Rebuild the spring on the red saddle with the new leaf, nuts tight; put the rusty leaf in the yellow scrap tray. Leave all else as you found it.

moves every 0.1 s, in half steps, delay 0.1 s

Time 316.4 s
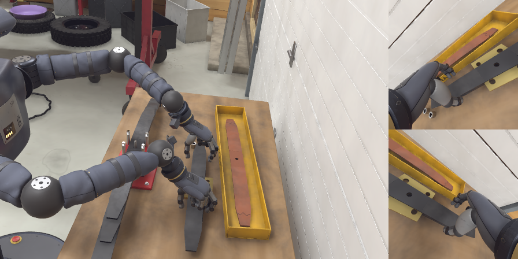C532 R518701464502600503600498493062t515508625i523585626m507585626r490540566l478539559e428655414 L521701526501600497400501507062t515492624i524415626m506414626r490460566l479460559e443645590

hold
hold
R502506499 L502504499
R503512501 L504512500
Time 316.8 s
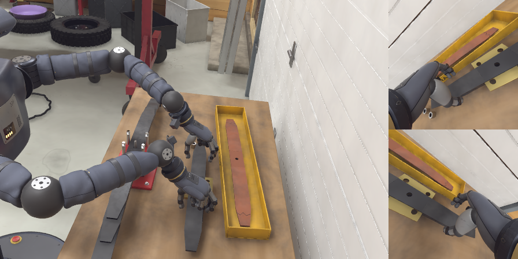C532 R518702464502600503600498493062t515508625i523585626m507585626r490540566l478539559e428655414 L522702526501600497400501507062t515492624i524415626m506414626r490460566l479460559e443645590

R503522501 L504522498
R503528501 L502528499
R500524500 L500522500
R500514500 L498514501
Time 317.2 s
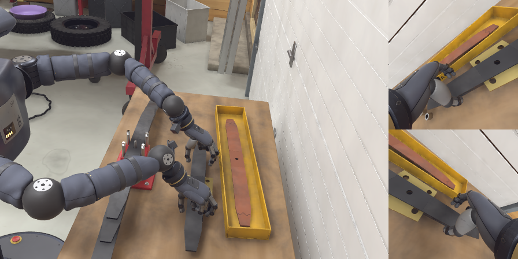C532 R518707464502600503600498493062t515508625i523585626m507585626r490540566l478539559e428658415 L522707526501600497400501507062t515492624i524415626m506414626r490460566l479460559e444647590

R499508498 L498508501
L500506500
R500502500
hold
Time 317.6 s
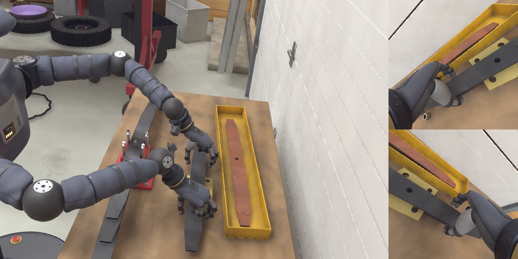C532 R518708464502600503600498493062t515508625i523585626m507585626r490540566l478539559e428658415 L522708526501600497400501507062t515492624i524415626m506414626r490460566l479460559e444648590

hold
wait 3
R501500502
hold
hold
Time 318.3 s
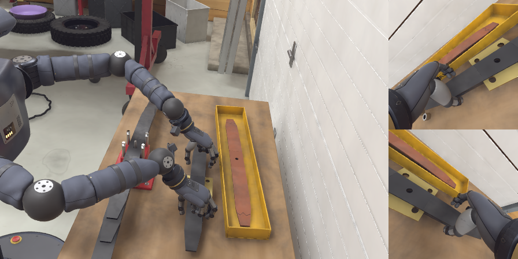C532 R518708464502600503600498493062t515508625i523585626m507585626r490540566l478539559e428658415 L522708526501600497400501507062t515492624i524415626m506414626r490460566l479460559e444648590

hold
Rt500504500i500497500m499495500 L498500501t500495500i500504500m500505500
R497500499
Rt500504500i500496500m500494500 L498500501i500504500m500506500
Rt500504500i500496500m500494500 Lt500496500i500505500m500506500
Ri500496500m500494500 Lt500496500i500505500m500506500
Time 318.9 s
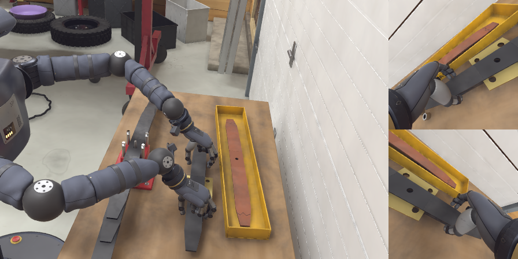C532 R518708464502600503600498493053t515512625i523582626m506579626r490540566l478539559e428658415 L522708526501600496400501507052t515487624i524419626m506420626r490460566l479460559e443648590

Rt500504500i500495500m500494500 Lt500496500i500505500m500506500
Rt500499500i500495500m500499500 Lt500501500i500506500m500501499
Ri500494500m500500499 Lt500499500i500501500m500502499
Ri500494500 Lt501486498i499506499m500507498r500500499l500500499
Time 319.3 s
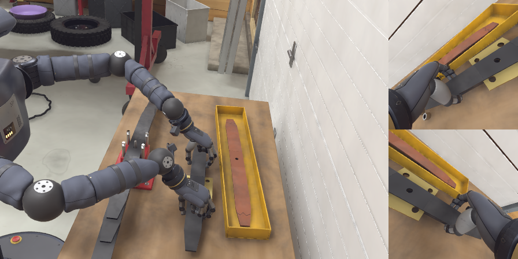C532 R518708464502600503600498493048t515513625i523576626m506576626r490540566l478539559e428658415 L522708526501600497400501507048t515487625i524424626m506423626r490460566l479460559e443648590

Rt501507499i500497499m500495498 Lt502473494i499511497m500513496r500500497l500500497
R500498500t501521497i499492498m500489497r500500498l501500498 L500498500t503465491i499515497m500516495
R500496500t502533493i499486497m500484496r500500497 L500494500i499515497r500500497
R500494500t503534491i499484496m499484495l501500497 L500492500t502466491i498517497m499518495r500500497l501499498
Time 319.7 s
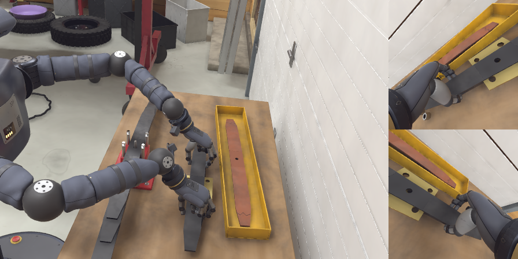C532 R518708464502600503600498493045t515514624i523574625m506574625r490540565l479539558e428658415 L522708526501600497400501507044t515484624i524425625m506425625r490460563l479460557e443648590

R500490500t503535491i498483496m499483495r500500497 L499490498l501499498
R498486501i498483496r500500497l501500498 L497486499i498517496r500500497l500499498
R498482501l501500498 L497482499
R497478499m499482494r500500497l500500498 L498478501t503465490i499516496m500517494r500499497l500500498
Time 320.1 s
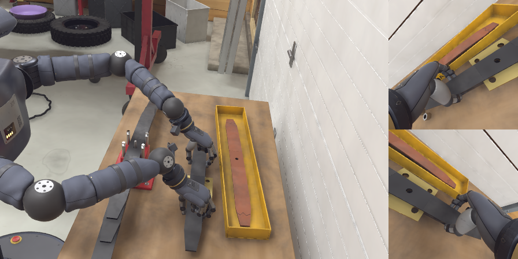C532 R518707464502600503600499493044t515515625i523574625m506574625r490540561l479539556e428658415 L522707526501600497400501507044t515484624i523425626m506425626r490460560l479459554e443647590

R497476499 L498478501
R498472501r500501497l500500498 L498474501r500499498l500499498
R498472501 L498472501
R498474501 L498472501r499499499l500499498
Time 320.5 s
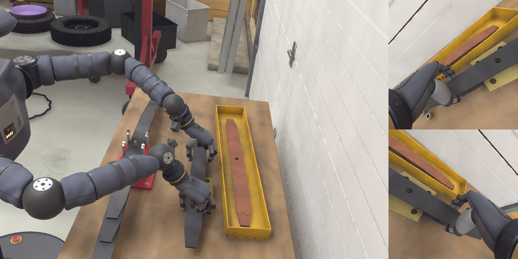C532 R518703464502600503600498493044t515515625i524574625m506574625r490540558l479540553e428656415 L522703526501600496400501507044t515484624i524425626m506425626r490459557l478459552e443646590

R497478499r500501499l500501499 L496478500e501486497
R497482499 L497484499e499486498
R497486499 L497488499r500499499
Rr499501499l500501499 L498490501
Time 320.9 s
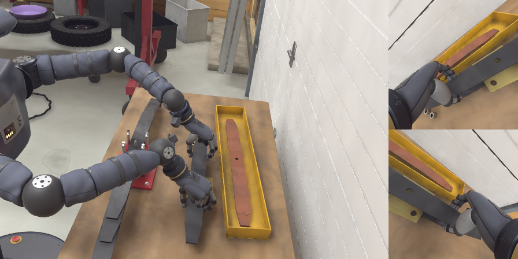C532 R518700464502600503600498493044t515515625i524574625m506574625r490541557l478541552e428654414 L522700526501600497400501507044t515484624i524425626m506425626r490458556l478458551e443644590

hold
hold
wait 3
R497494499 L496494500
hold
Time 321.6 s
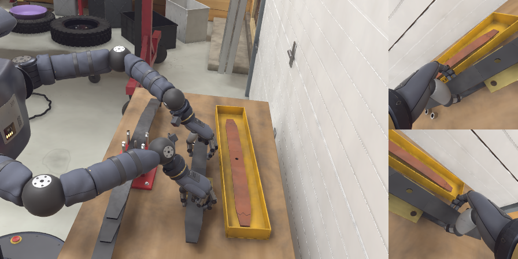C532 R518699464502600503600498493044t515515625i524574625m506574625r490542556l478541551e428654414 L522699526501600497400501507044t515484624i524425626m506425626r490457556l478458551e443643590

hold
hold
R486482507 L486484507
R471468514 L471470514
R451446527 L451448527
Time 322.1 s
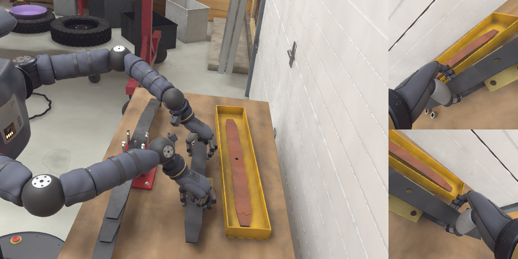C532 R517698465502600503600498493044t515515625i524574625m506574625r490542556l478541551e428653413 L521698527501600497400501507044t515484624i524425626m506425626r490457556l478458551e442642593

R431434537 L433434536
R415428545500502500500 L418428546e457464571
R409436551 L411434550e449466575
R405454552 L407454551e446480575
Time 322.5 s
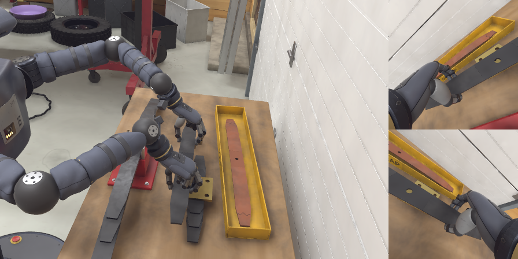C532 R502685473502600503600498492044t515515625i524574625m506574625r490542556l478541551e425646410 L506685535502600497400502507044t515484624i524425625m506425626r490457556l478458551e433635608

R405474552 L407474551501502502500e443496574
R407488551 L407488551e440502571
R407494551 L407494551e437504566
R407496551 L409498551e435508562
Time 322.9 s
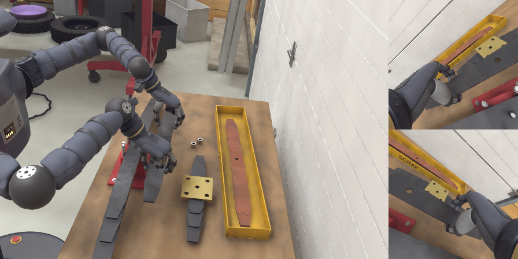C532 R483681483502600503600498492044t515515625i524573625m506574625r490542556l478541551e425643410 L487681546502600497400502507044t515484624i524425625m506425626r490457556l478458551e420635623

R413496546 L416498547e438512554
R430498538 L431498537e445512546
R449500528501502502500 L449498528
R471502514 L471502514
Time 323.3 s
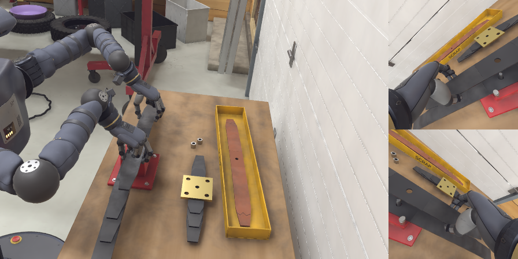C532 R466681493502600503600498492044t515515625i524573625m506574625r490542556l478541551e427642413 L470681556502600497400502507044t515484624i524425625m506425626r490457556l478458551e409638632

R488504506 L487504505
L496502500
R497498499
R497496499
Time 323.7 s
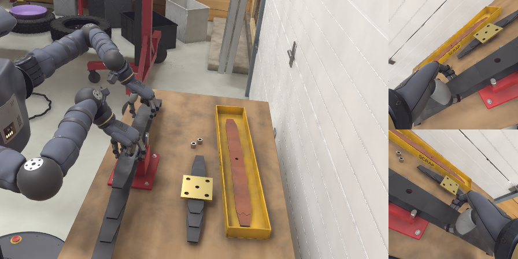C532 R464682494502600503600499492044t515515625i524573625m506574625r490542556l478541551e427642414 L469682556501600497400501508044t515484624i524425625m506425626r490457556l478458551e407639633

hold
hold
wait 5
R499498498 L499498498
L501500497
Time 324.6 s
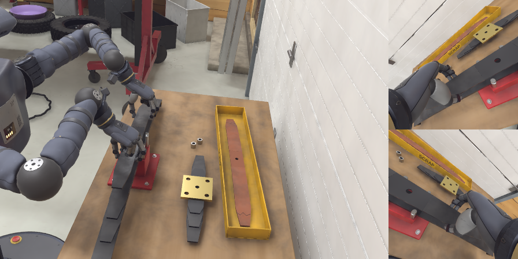C532 R464682494502600503600499492044t515515625i524573625m506574625r490542556l478541551e427642414 L469682556501600497400501508044t515484624i524425625m506425626r490457556l478458551e408639633

R499502498 L499502498
R498504501 L499504498
R498506501 L498506501
R498508501 L498508501
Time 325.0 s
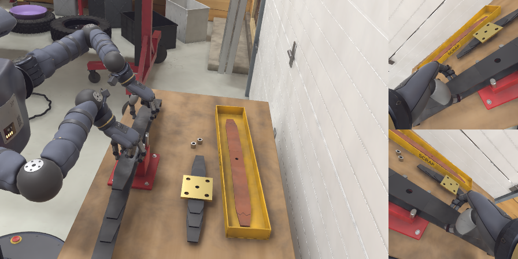C532 R464684494502600503600499492044t515515625i524573625m506574625r490542556l478541551e427643414 L469684556501600497400501508044t515484624i524425625m506425626r490457556l478458551e408639633

R497508499 L497508499
R497508499 L497508499
R499508498 L497506499
R498508501 L497506499
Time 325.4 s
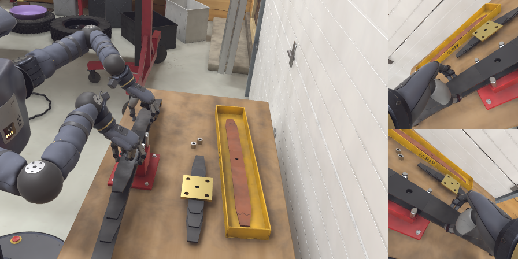C532 R464686494502600503600499492044t515515625i524573625m506574625r490542556l478541551e427645414 L469686556501600497400501508044t515484624i524425625m506425626r490457556l478458551e408640633

R498506501 L499508498
R498506501 L500508500
R497506499 L498506501
R497504499 L497504499
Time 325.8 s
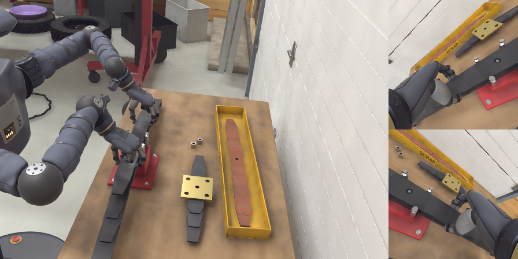C532 R464689494502600503600499491044t515515625i524573625m506574625r490542556l478541551e428646414 L469689556501600497400501508044t515484624i524425625m506425626r490457556l478458551e408641633

hold
R498498501
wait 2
R497498499 L497498499
R497500499 L497502499
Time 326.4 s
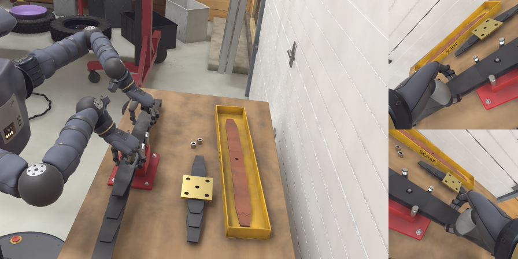C532 R464689494502600503600499492044t515515625i523573625m506574625r490542556l478541551e428646414 L469689556501600497400501508044t515484624i524425625m506425626r490457556l478458551e408641633

R499504498 L497504499
R500506500 L500504500
R498506501 L500506500
R498506501 L498506501
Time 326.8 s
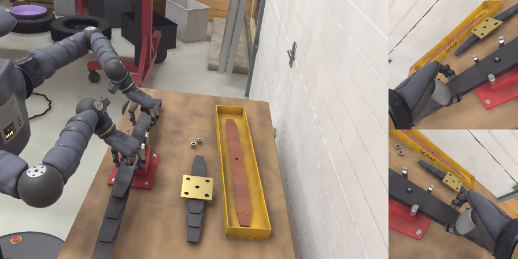C532 R464691494502600503600499492044t515515625i523573625m506574625r490542556l478541551e428647414 L469691556501600497400501508044t515484624i524425625m506425626r490457556l478458551e408642633

R497506499 L497506499
R497506499 L497506499t504465490m499516495
R499504498 L497506499
R500504500 L497504499
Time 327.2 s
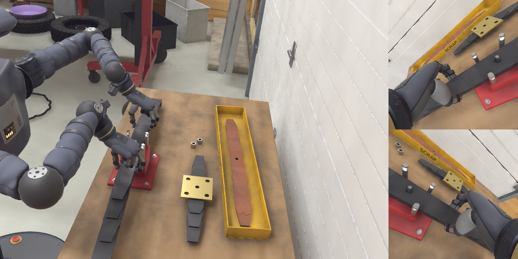C532 R464693494502600503600499492044t515515625i523573625m506574625r490542556l478541551e428648413 L469693556501600497400501508044t515484624i524425625m506425626r490457556l478458551e408643633

hold
R497500499 L500500500
L500500500
hold
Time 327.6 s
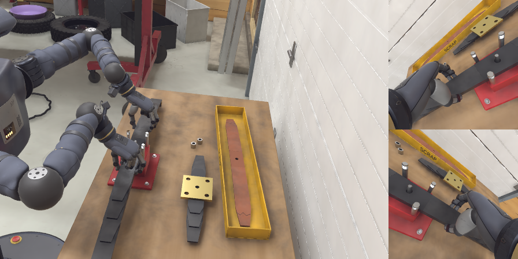C532 R464694494502600503600499492044t515515625i523573625m506574625r490542556l478541551e428649413 L469694556501600497400501508044t515484624i524425625m506425626r490457556l478458551e408643633

hold
R498502501t501518497i499492498m501491497 L498502501t501482497i499508499m500508498
Rt500501500i500500501m500499500 Lt499500500i500501500m500501500
Rt500499500i500502500m500501500 Lt500501500i500498500m500499500
Rt500497500i500502500m499502500 Lt500503500i500497500m500498500
R500496500t500497500i500503500m500504500 L500496500t500503500i500496500m500496500
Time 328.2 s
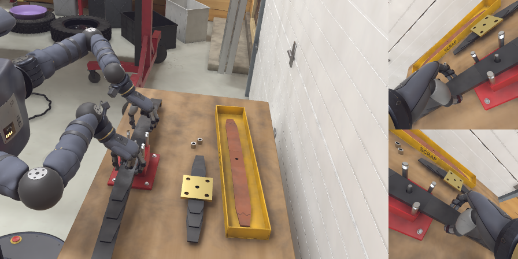C532 R464694494502600503600498491049t514512625i524576626m506576625r490542556l478541551e428649413 L469694556501600497400501508049t515487625i524423626m506423626r490457556l478458551e408643633

R500488500t500494500i500508500m500508500r500499502l500500501 L499486498t500506500i500493500m500492500r500501502l500501501
R500472500i500509500m500509500r501497503l500499504 L499472498t500506500i500493500m500492500r500503503l501503503
R501460497t500498500r500499506l500499503 L502462499t500503500r500502506l501502505
R506462495l501498505 L509466495r500501504e504480496
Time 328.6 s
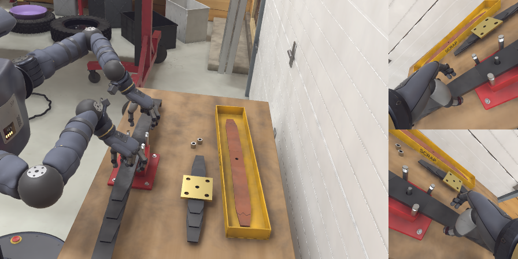C532 R464689494502600503600498491063t514507625i524585626m506585625r490540560l478540554e428646414 L469689556501600497400501508062t515493625i524416626m506415626r490460559l479461554e408642633

R515474490t501501500m501500500r500499503l501500503 L520476490t500499500l500500502
R537488479r500500502l500500503 L538488478m501500500r500500502l500500503
R557498467t500501500r500500502l500500502 L558494468r500500502
R579502453500498500500r500500502 L577498457r500500502l500500503
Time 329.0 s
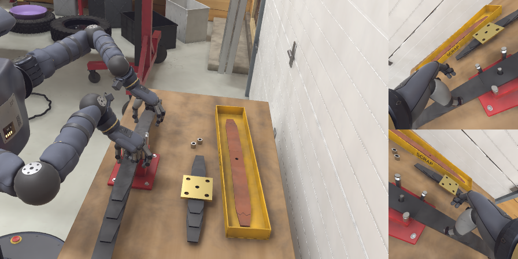C532 R471685490502600503600499491062t515508625i524585626m507585625r490540564l478540558e426645411 L476686552501600497400501508062t515492625i524415626m506414626r490460563l478461557e415638628

R595500443r500500502 L588500449r500500502
R603502439l501500501 L597506444r500500502e568488430
R605506438 L602512444r500500502l501500501e565492425
R603524439 L604526445e563508421
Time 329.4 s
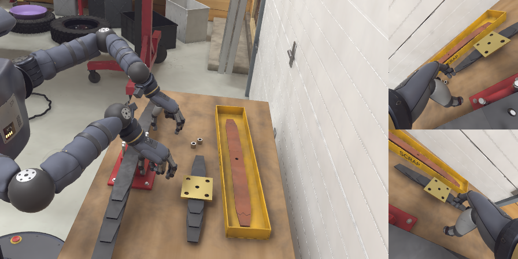C532 R492686477501600503600499492062t515508625i524585626m507585625r490540565l479540559e425646408 L496687541500600497400500508062t515492625i524415626m507414626r490460565l478461559e429636614

R603544441 L601542447499498498500e559520418
R595564445 L593558449e551530420
R583574451 L580568455e544536424
R561566465 L562562467
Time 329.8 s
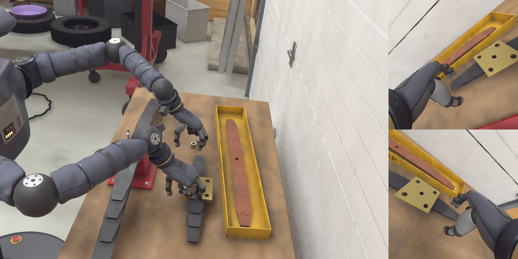C532 R512698465501600503600499492062t515508625i524585626m507585625r490540566l479540559e427653411 L516698530500600497400500507062t515492625i524415626m507414626r490460566l479461560e440642596

R538548478 L543548478
R518526491 L522530491
R506512499 L507514496
hold
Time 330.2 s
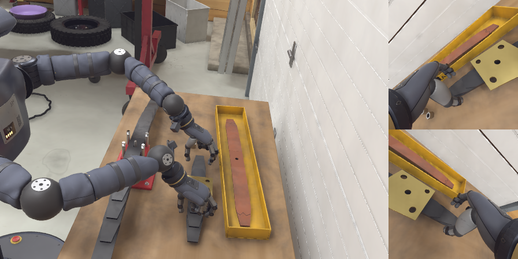C532 R518705462502600503600499492062t515508625i524585626m507585625r490540566l479540559e428656414 L522705527501600497400501507062t515492625i524415626m507414626r490460566l479461560e443646590

L498500501
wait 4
R500500500
hold
hold
R504508500500498500500 L503508501
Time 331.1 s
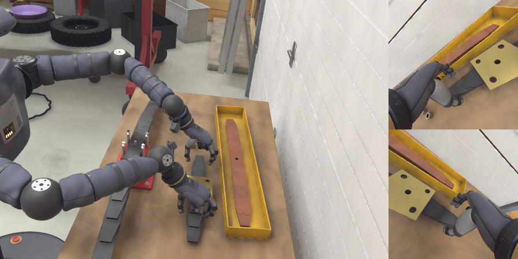C532 R518705463502600503600498492062t515508625i524585626m507585625r490540566l479540559e428656414 L522705527501600497400501507062t515492625i524415626m507414626r490460566l479461560e443647590

R506516499 L504516500
R504528500 L503528501
R500534500 L501536502500498500500
R500530500 L500530500
